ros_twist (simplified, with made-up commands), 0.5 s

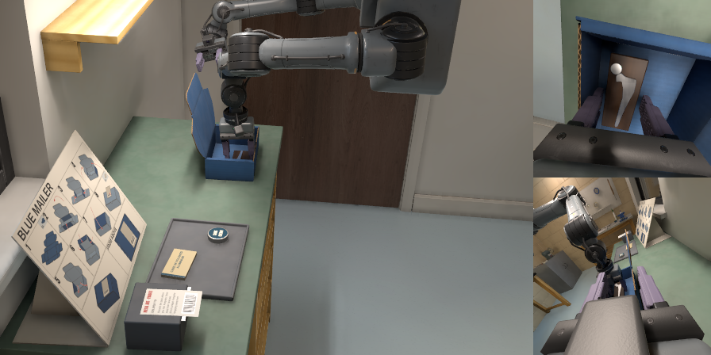R 549 -213 228, -6 99 -9, 96 4 -27, 50. L 428 -12 25, -9 0 -100, 100 3 -9, 60. Base. Camera 223 1694 993, 6 -86 -51, -100 -9 3

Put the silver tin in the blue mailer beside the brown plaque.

right_twist: {linear: {x: 0.000, y: 0.000, z: 0.000}, angular: {x: 0.00, y: 0.00, z: 0.00}}
right_gripper: {position: 0.050}
left_twist: {linear: {x: -0.004, y: 0.095, z: 0.149}, angular: {x: 0.01, y: 0.01, z: -0.02}}
left_gripper: {position: 0.066}
cmd_vel: {linear: {x: 0.000, y: 0.000}, angular: {z: 0.000}}
